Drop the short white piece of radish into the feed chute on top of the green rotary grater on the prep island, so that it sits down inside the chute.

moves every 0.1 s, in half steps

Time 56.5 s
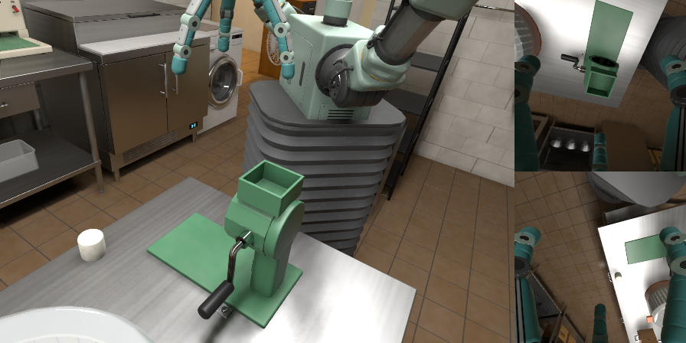C532 R485518466500600500520500402142t500418647i571541647m429541647e474489528 L496529371500600500480500598142t500582647i571459647m429459647e564486363

R502498502 L502498502
R502504502 L502502502
R502516502e498520498 L502516502e494518499
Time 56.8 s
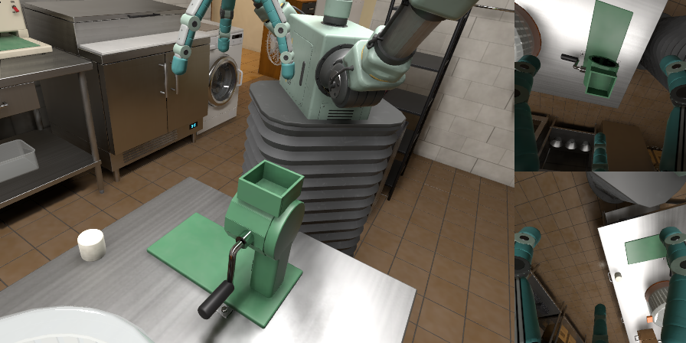C532 R485518465500600500520500402142t500418647i571541647m429541647e474489528 L496529371500600500480500598142t500582647i571459647m429459647e564486363

R503536505e496538499 L503534503e496536499
R503556505e494558499 L503556505e497554497
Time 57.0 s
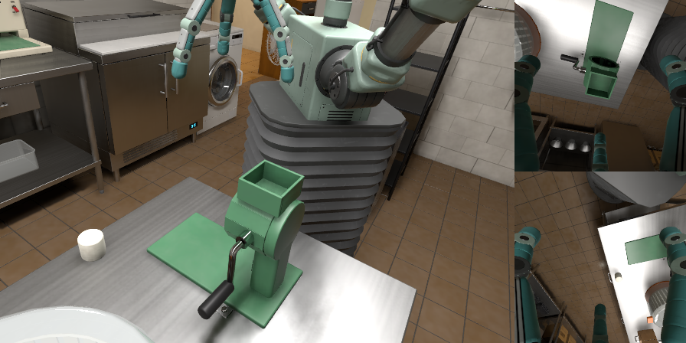C532 R485520465500600500520500402142t500418647i571541647m429541647e473491528 L496532371500600500480500598142t500582647i571459647m429459647e564488363

R503566505e494566499 L503564505e497564495
R503562503e496564499 L501562504e497562497
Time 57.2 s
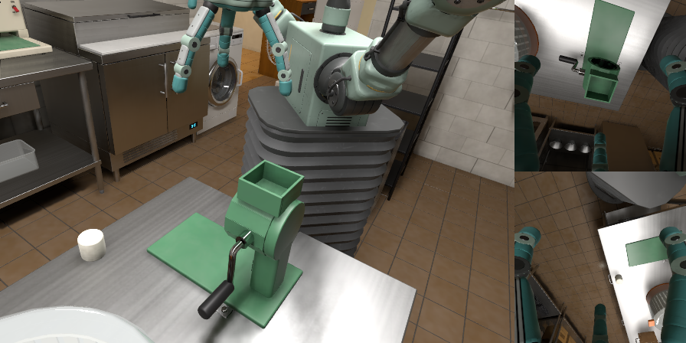C532 R485525466500600500520500402142t500418647i571541647m429541647e473496528 L496537371500600500480500598142t500582647i571459647m429459647e564493363

R502556502e498560498 L502556502e494560499
R503550503e502554498 L502550502e495554503
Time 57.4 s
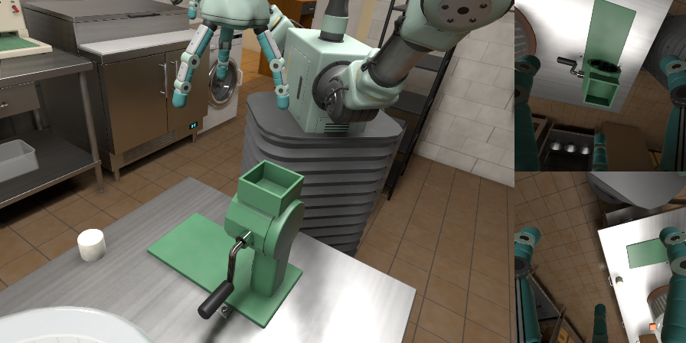C532 R485530466500600500520500402142t500418647i571541647m429541647e472500528 L496542371500600500480500598142t500582647i571459647m429459647e564498363

R503540503e508546500 L503538503e494548507
hold
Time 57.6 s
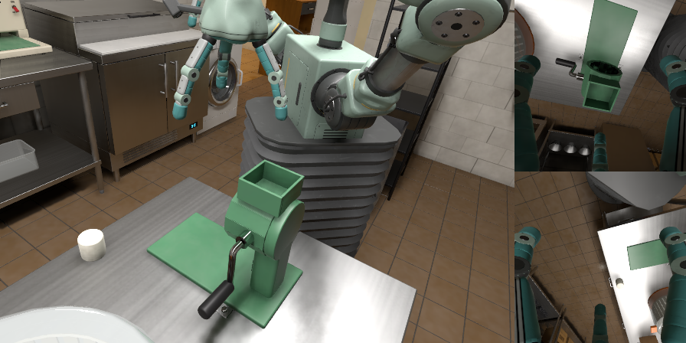C532 R485534465500600500520500402142t500418647i571541647m429541647e473504528 L496546371500600500480500598142t500582647i571459647m429459647e564502363

hold
hold
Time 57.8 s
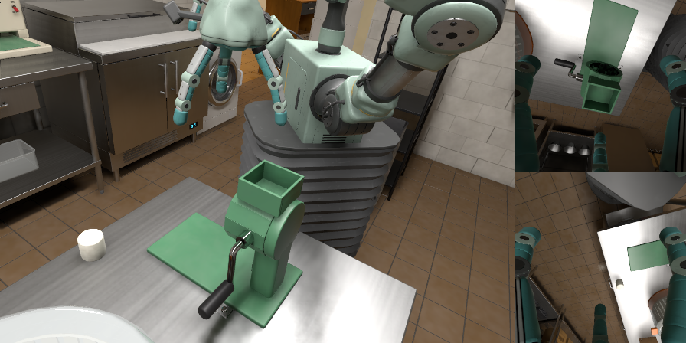C532 R486535465500600500520500402142t500418647i571541647m429541647e474506528 L496547371500600500480500598142t500582647i571459647m429459647e564504364

hold
hold
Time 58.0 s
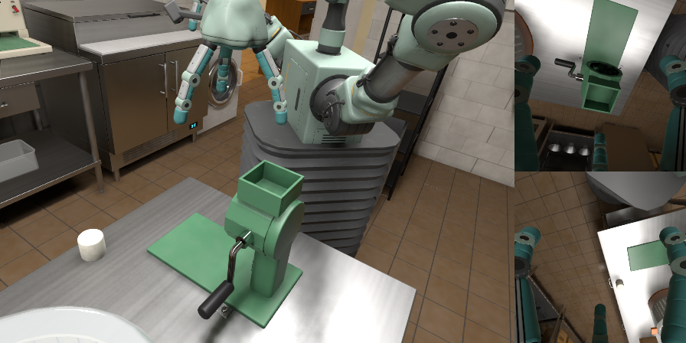C532 R486535466500600500520500402142t500418647i571541647m429541647e474506528 L496547371500600500480500598142t500582647i571459647m429459647e564503364

L487514503500498502500t500498500i498501500m502501500
L471532504500496502500t500490500i491505500m509505500
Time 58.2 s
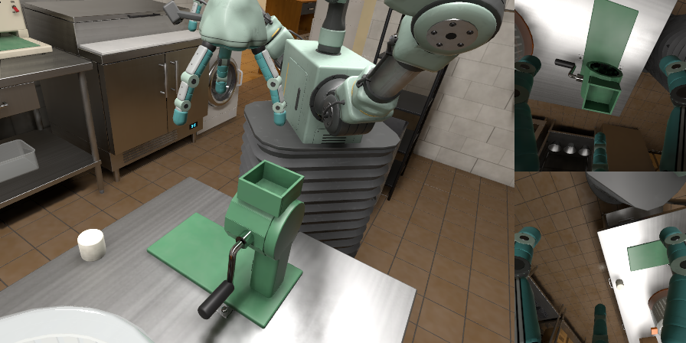C532 R486535466500600500520500402142t500418647i571541647m429541647e474506528 L495547371500600500480500598142t500581647i570460647m430460647e564504363

L447556507500490502500t500488500i490506500m510506500
L430576510499484504500t500489500i490506500m510506500
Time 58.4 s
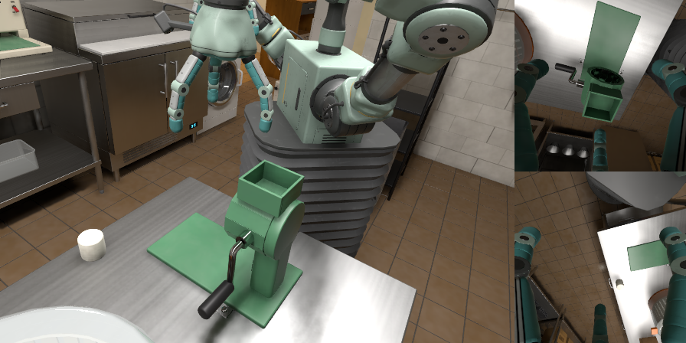C532 R486535465500600500520500402142t500418647i571541647m429541647e474506528 L491552371499600500477500597127t500572647i562464647m438464647e561505362

L415592513501478504500t500493500i491505500m509505500
L407600515501474506500t500494500i490506500m510506500
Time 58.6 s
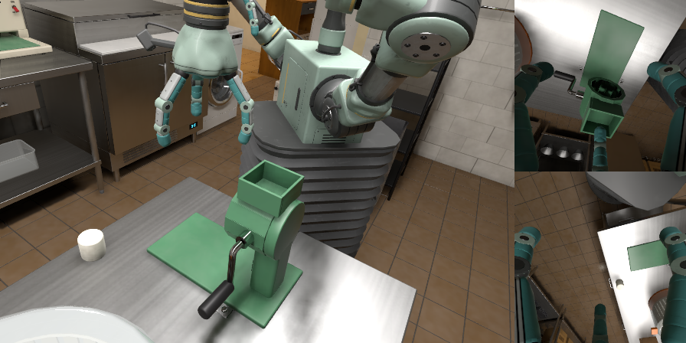C532 R485535465500600500520500402142t500418647i571541647m429541647e474506528 L484559372499600500472500596117t500567647i557467647m443467647e556507361

L403604514501472506500t500495500i490506500m510506500
L403606514500470508500t500494500i490505500m510506500e407544486
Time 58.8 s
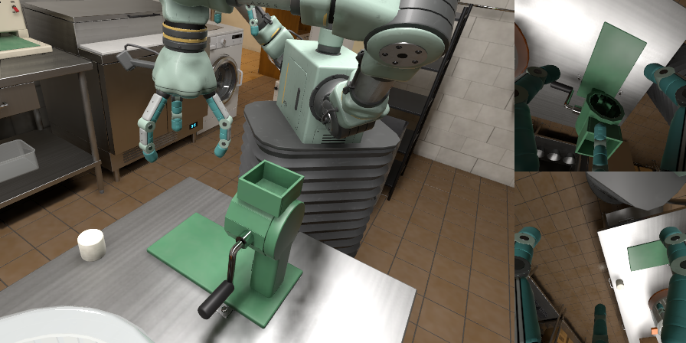C532 R485535465500600500520500402142t500418647i571541647m429541647e474506528 L476567373497600500465499594105t500564647i551471647m449471647e549509360

L403608514500470508500t500493500i490506500m510506500e404546490
L403608514500468508500t500492500i490506500m510506500e403550494
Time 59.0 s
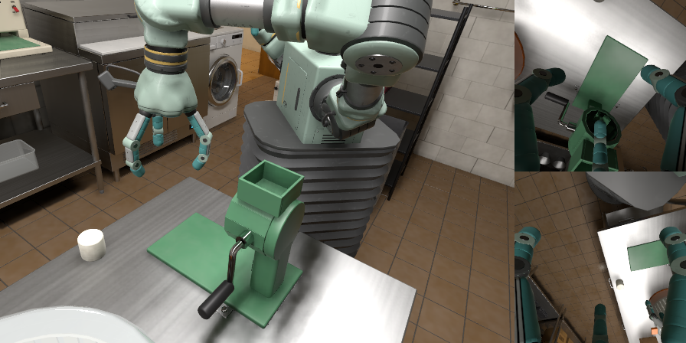C532 R485535466500600500520500402142t500418647i571541647m429541647e474506528 L469576374496600500457499590093t500559647i545474647m455474647e542512359

L401608514500468508500t500492500i491506500m509505500
L401608514500468508500t500492500i496502500m504502500
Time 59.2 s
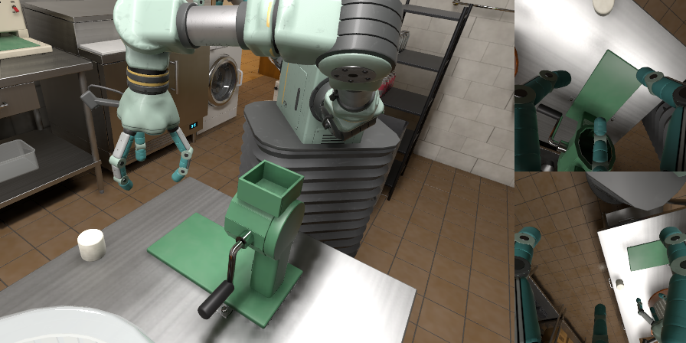C532 R486535465500600500520500402142t500418647i571541647m429541647e474506528 L461584375494600499450498586082t500554647i540477647m460477647e535516359

L403608512500470508500t500491500i496502500m504502500
L403608512500472508500t500491500m502501500
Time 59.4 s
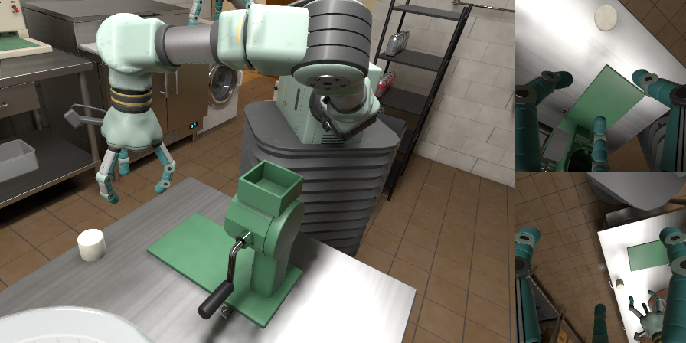C532 R485535465500600500520500402142t500418647i571541647m429541647e474506528 L454592375493600499443497582076t500549647i539478647m462478647e528519360

L406610511501476506500t500499499i496502499m504502499
L410608511501480506500t500491499i486508497m514508497
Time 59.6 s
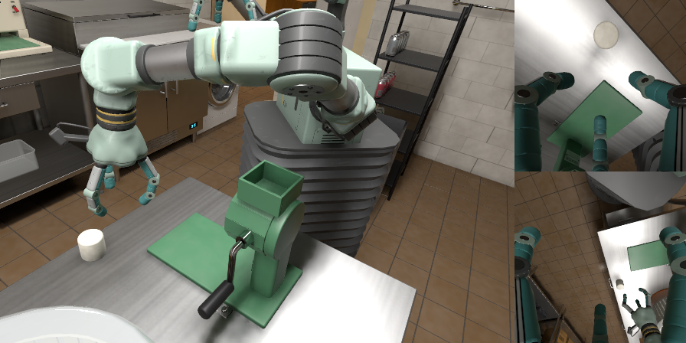C532 R485535466500600500520500402142t500418647i571541647m429541647e474506528 L446601376491600498438496578071t500547647i536479646m464479646e520523361

L420600510499486504500t500497499i497502499m503502499
L433588508499492504500t500490499i492505499m508505499
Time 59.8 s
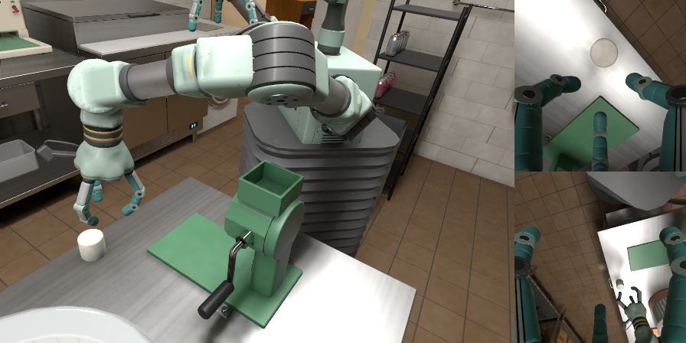C532 R485535465500600500520500402142t500418647i571541647m429541647e474506528 L440609377491600498435495576059t500542646i530482645m469482645e513528363

L450568506t500501500i507496501m493496501e441556516
L467550503
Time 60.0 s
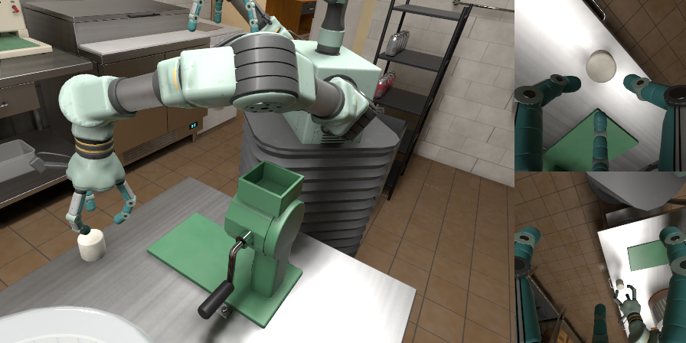C532 R485535466500600500520500402142t500418647i571541647m429541647e474506528 L435614377490599498434495575060t500540646i532482646m468482646e508531365

L484530501
L494514501
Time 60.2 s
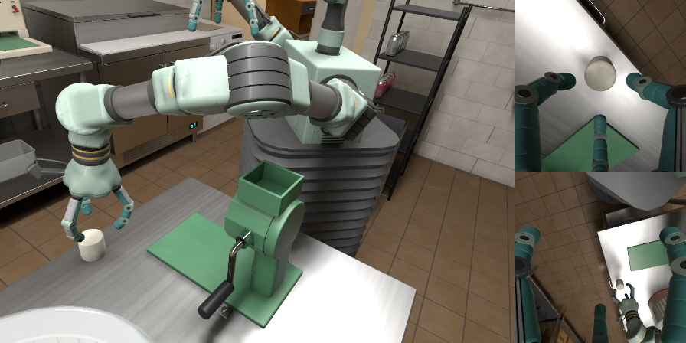C532 R485535465500600500520500402142t500418647i571541647m429541647e474506528 L434617377490599498434495575068t500543646i536479646m464479646e506534365

hold
R501498504
hold
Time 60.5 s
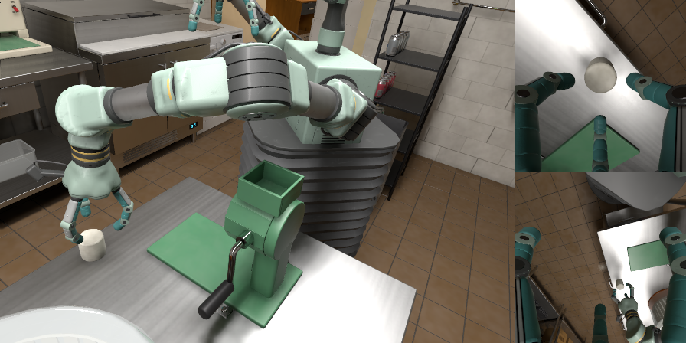C532 R486535465500600500520500402142t500418647i571541647m429541647e474506528 L434618377490599498434495575069t500543646i537479646m463479646e506535365

hold
hold
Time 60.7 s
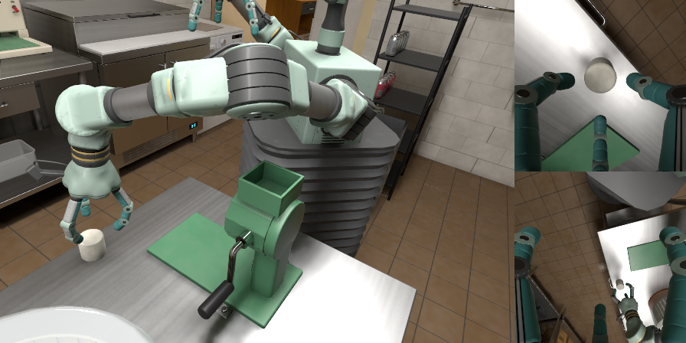C532 R485535466500600500520500402142t500418647i571541647m429541647e474506528 L434618377490599498434495575069t500543646i537479646m463479646e506535365

hold
L503494503
L505494505
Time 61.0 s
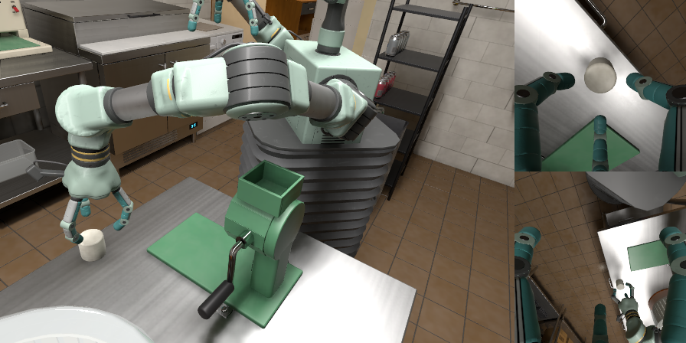C532 R485535466500600500520500402142t500418647i571541647m429541647e474506528 L434618377490599498434495575069t500543646i537479646m463479646e506535365

hold
hold
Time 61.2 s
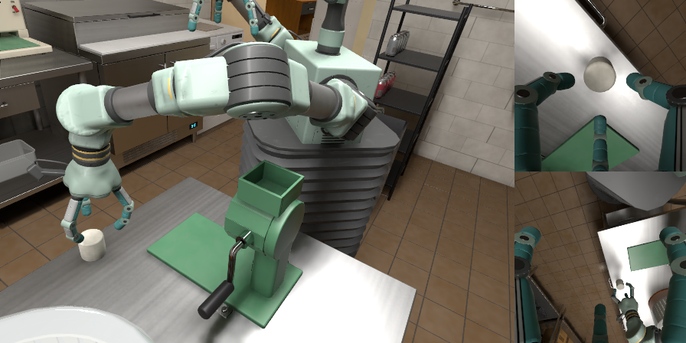C532 R485535466500600500520500402142t500418647i571541647m429541647e474506528 L434617377490599498434495575069t500543646i537479646m463479646e506535365

hold
L502496502
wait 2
L494506501
L486518499t500497500i498501500m502501500
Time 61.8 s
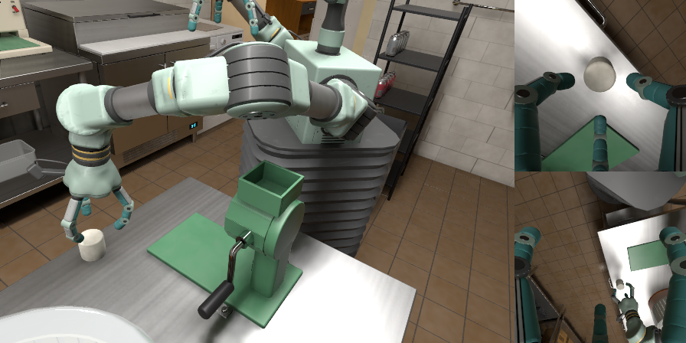C532 R485535466500600500520500402142t500418647i571541647m429541647e474506528 L434617377489599498434495575069t500543646i537479646m463479646e506535365

L480532498i496502500m504502500
L480538498i498501500m502501500
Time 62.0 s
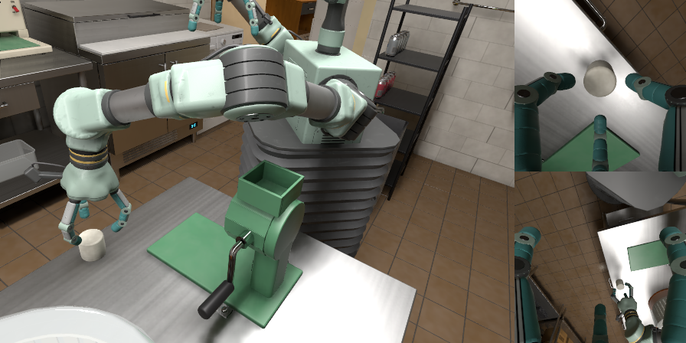C532 R485535466500600500520500402142t500418647i571541647m429541647e474506528 L432620377490599498434495575066t500541646i535480646m465480646e504536366

L484536497t500496500i496502500m504502500
L492530498t500496500i496502500m504502500
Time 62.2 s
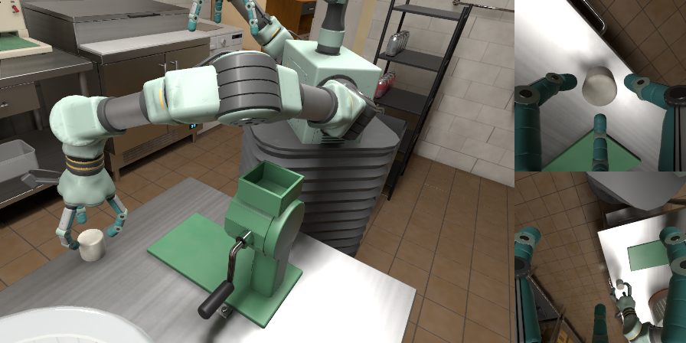C532 R485535466500600500520500402142t500418647i571541647m429541647e474506528 L431623376490599498434495575063t500540646i534480646m466480646e502539367

R503498503 L496518499t500496500
L500510502t500498500
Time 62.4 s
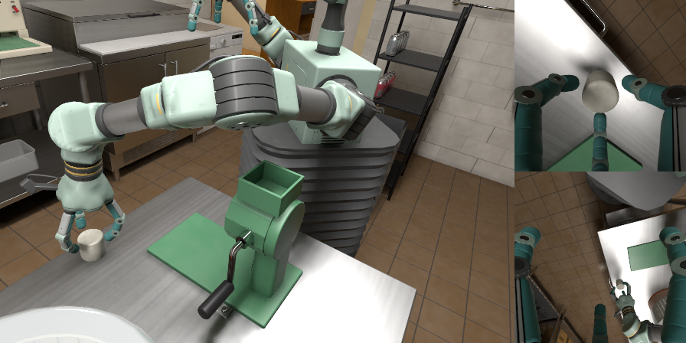C532 R485535466500600500520500402142t500418647i571541647m429541647e474506528 L430625376490599498434495575057t500537646i531482646m469482646e501540367

Lt500494499i493504498m507504498
Lt500495500i496503500m504503500
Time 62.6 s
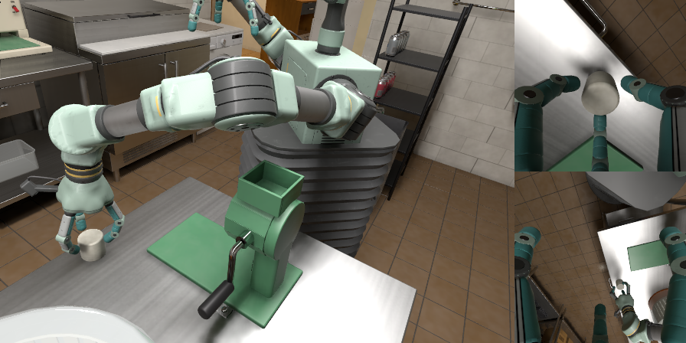C532 R485535466500600500520500402142t500418647i571541647m429541647e474506528 L430626376490599498434495575054t500535646i530483646m470483646e501540367

Lt500489501i491505501m509506501
Lt500493501i495503501m505503501
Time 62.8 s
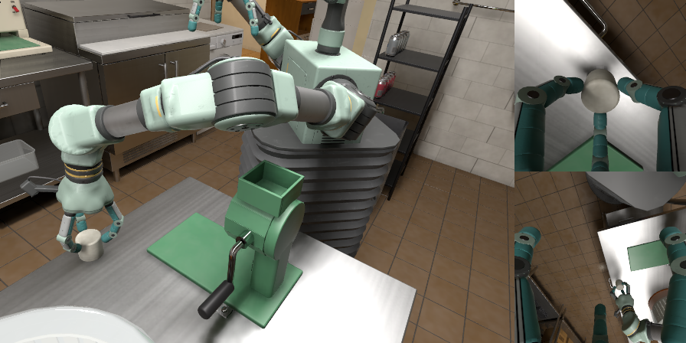C532 R485535466500600500520500402142t500418647i571541647m429541647e474506528 L430626376490599498434495575045t500531646i526485646m473485646e501540367

Lt500499499i497502499m503502499
Lt500496497i492505496m508505496
